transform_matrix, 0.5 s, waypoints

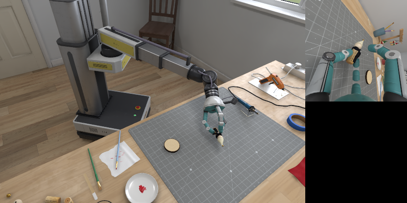R 748 -575 812, 20 -89 -42, -80 -39 45, 36, tips 0 -18 146, 36 21 147, -16 9 147. Camera 582 -1155 1437, -15 74 -66, 98 21 2
matrix: 0.564 -0.801 0.201 0.748 -0.244 -0.394 -0.886 -0.575 0.789 0.451 -0.417 0.812; gripper: 0.036; thumb: 0.000 -0.018 0.146; index: 0.036 0.021 0.147; middle: -0.016 0.009 0.147

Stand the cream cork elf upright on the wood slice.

matrix: 0.284 -0.871 -0.400 0.744 -0.565 0.185 -0.804 -0.572 0.775 0.454 -0.440 0.807; gripper: 0.021; thumb: 0.000 -0.017 0.146; middle: -0.013 0.006 0.145
